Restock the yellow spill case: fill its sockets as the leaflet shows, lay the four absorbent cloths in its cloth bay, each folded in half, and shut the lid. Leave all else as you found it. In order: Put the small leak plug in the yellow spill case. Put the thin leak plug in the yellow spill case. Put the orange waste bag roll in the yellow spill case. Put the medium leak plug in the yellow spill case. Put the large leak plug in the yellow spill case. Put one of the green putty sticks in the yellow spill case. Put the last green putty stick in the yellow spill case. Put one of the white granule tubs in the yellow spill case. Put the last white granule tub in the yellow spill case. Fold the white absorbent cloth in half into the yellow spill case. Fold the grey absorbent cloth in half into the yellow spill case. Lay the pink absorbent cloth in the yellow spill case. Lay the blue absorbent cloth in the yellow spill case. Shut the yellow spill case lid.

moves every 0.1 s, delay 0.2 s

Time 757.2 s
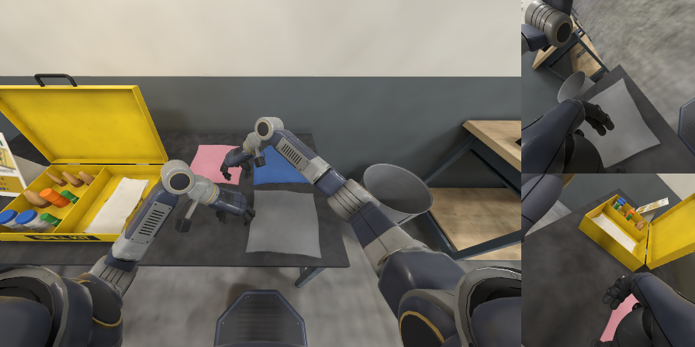C550 R479626357500600500400500500050t515514624i523579625m506579625r490540566l479539560e559594309 L482627312499600501400499500050t515486624i524421625m506420625r490460566l478461559e410617269 E500550

B499493500
hold
hold
hold
hold
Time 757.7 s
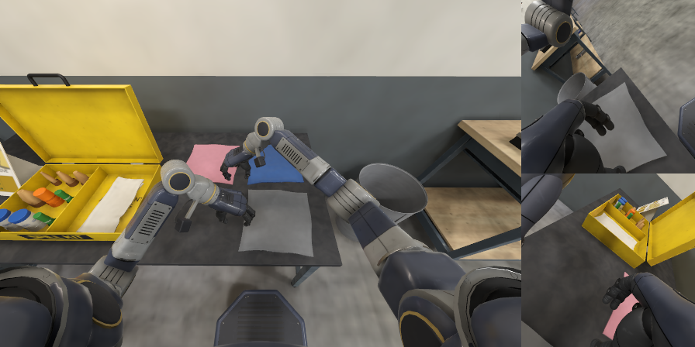C550 R480626357500600500400500500050t515514624i523579625m506579625r490540566l479539560e560594309 L482627312500600501400500500050t515486624i524421625m506420625r490460566l478461559e412617269 E500550

hold
hold
hold
hold
R508505499 L508505499
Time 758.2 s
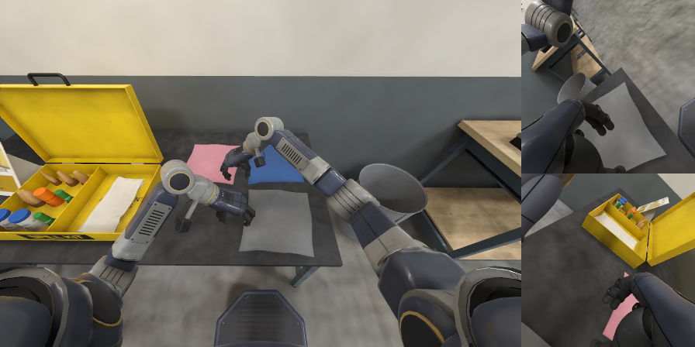C550 R480626357500600500400500500050t515514624i523579625m506579625r490540566l479539560e560594309 L482627312500600501400500500050t515486624i524421625m506420625r490460566l478461559e411617269 E500550

R518511499500501500500 L517511499500501500500
R527516499500502500500 L524515499500502500500
R532518499 L529518499500502500500
R533520499500501500500 L530520499
R532520499500502500500 L529520500501501500500
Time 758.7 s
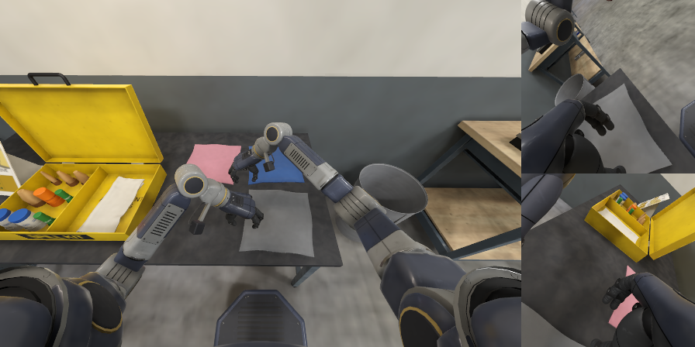C550 R490633357500600500400500502050t515514624i523579625m506579625r490540566l479539560e567600305 L492633312500600500400500503050t515486624i524421625m506420625r490460566l478461559e416619271 E500550

R531520499500502500500 L529520499501502499500
R531520499500502500500 L530519499500502499500
R532520500e515507487 L529519499500502500500
R531520500500502500500e514506488 L528520499
R528522499 L525523499500501499500
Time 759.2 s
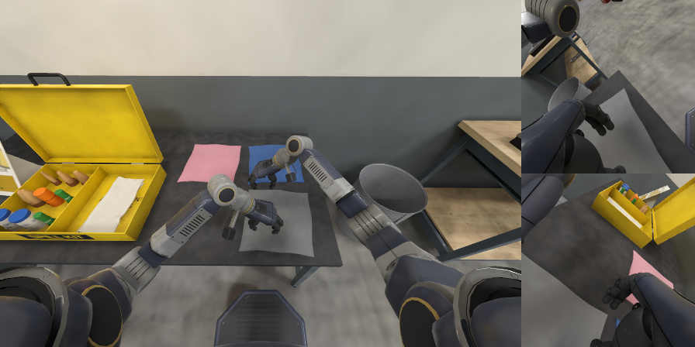C550 R508645357500600500400500506050t515514624i523579625m506579625r490540566l479539560e576607296 L508645312499600500400499506050t515486624i524421625m506420625r490460566l478461559e423620276 E500550

R523525499500501499500 L520525499500501499500
R514529499 L512528499
R507531499 L505530499e503504494
R502525499500500500500 L501524499
R500517499 L500516500
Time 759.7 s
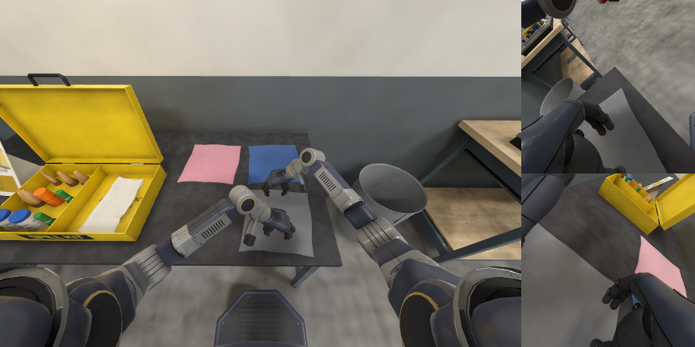C550 R518660357500600500400500508050t515514624i523579625m506579625r490540566l479539560e578611290 L517660312500600500400500507050t515486624i524421625m506420625r490460566l478461559e428622276 E500550

R500508498 L500508500
hold
hold
L499499498500501500500
L499499499
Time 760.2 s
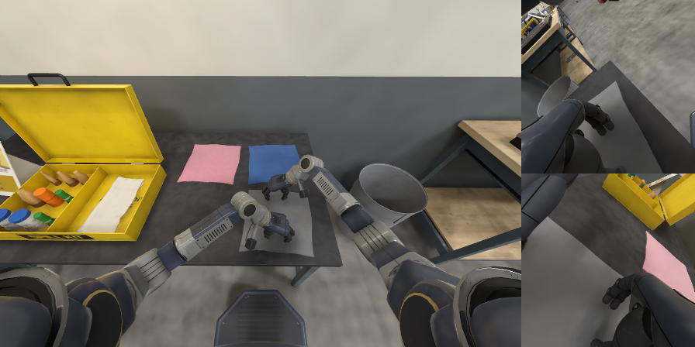C550 R518664357500600500400500507050t515514624i523579625m506579625r490540566l479539560e577613289 L517665312500600500400500507050t515486624i524421625m506420625r490460566l478461559e428623274 E500550

hold
R499500500 L500500499
R499504500500500501500 L500505499500500499500
R500508500 L500510499500500498500
R500506499500500501500 L500508499
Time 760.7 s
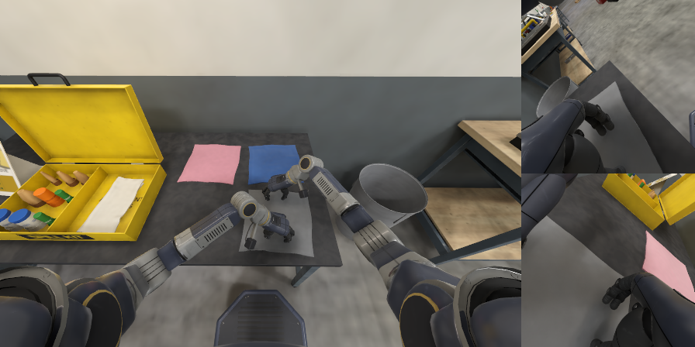C550 R518665357499600500400499508050t515514624i523579625m506579625r490540566l479539560e577613289 L517665312500600500400500508050t515486624i524421625m506420625r490460566l478461559e429623274 E500550

R499502499 L499504499
R500502499 L499502499
R500502499
R499502499 L500502499
R499503499
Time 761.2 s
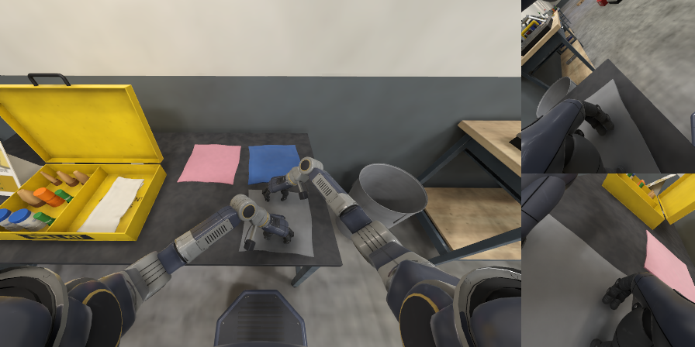C550 R518668358498600500400498508050t515514624i523579625m506579625r490540566l479539560e576613289 L517668313502600500400502508050t515486624i524420625m506420625r490460566l478461559e429624273 E500550

R500503499
Rt500503500i500498500m500498500 Lt500497500i500503500m500503500
Rt500507500r500500499l500500499 L500503499t501493500r500500499
Rt501512499i500495500m500496499r500500497l500500498 Lt501486498i499507499m500507498r500500497l500500498
Rt501516498i500494500m500494499l501500497 Lt501480497i499509499m500509498l501500497
Rt501519497i500492499m500492498r500500497 L500502499t502477496i499510499m500510498r500500497
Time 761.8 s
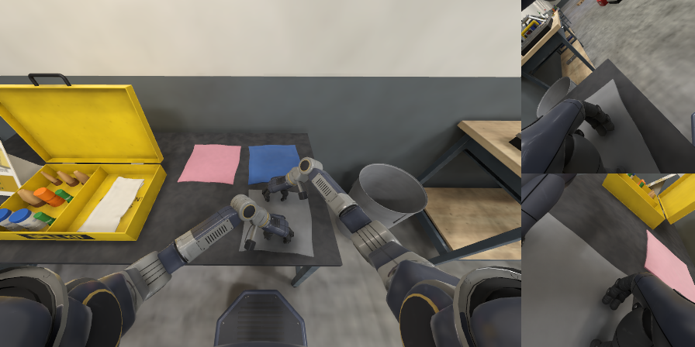C550 R518668358499600500400499508048t515515624i523578625m506578625r490540565l479539559e576613290 L517668313502600500400502508048t515485624i524423625m506422625r490460565l478461559e429624273 E500550

Rt502525495i499489498m500490498r500500497l501501497 Lt502478495i499510498m500509498r500500497l501499498
Rt502522495i499488498m500490498r500500497 L500502499t501487497i500509499m500508499r500500497l501500498
Rt501514497m500492499r500500497l500500498 Lt500496500r500500497l500500498
R500502498t500503500r500500497l500500498 Lt500504502i500503500m500502501r500500497l500500498
Rt499496502i500496500m500498501l500500498 L498502499t500506503i500502500l500500498
